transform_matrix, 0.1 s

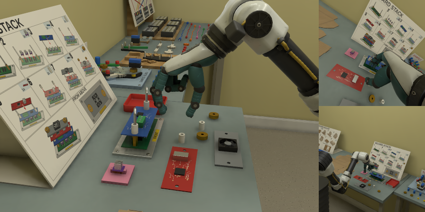R 574 -233 104, 7 11 -99, 98 -17 5, 39, tips 15 20 124, 23 73 126, 6 74 125, -10 40 64, -21 39 59. Base. Camera 613 376 372, -1 -92 -40, -100 -1 3
matrix: 0.165 0.984 0.068 0.574 0.979 -0.171 0.106 -0.233 0.116 0.049 -0.992 0.104; gripper: 0.039; thumb: 0.015 0.020 0.124; index: 0.023 0.073 0.126; middle: 0.006 0.074 0.125; ring: -0.010 0.040 0.064; little: -0.021 0.039 0.059
base: 0.000 0.000 0.000

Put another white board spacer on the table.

matrix: 0.162 0.986 0.046 0.594 0.983 -0.166 0.076 -0.274 0.082 0.033 -0.996 0.124; middle: 0.006 0.074 0.126; ring: -0.010 0.040 0.066
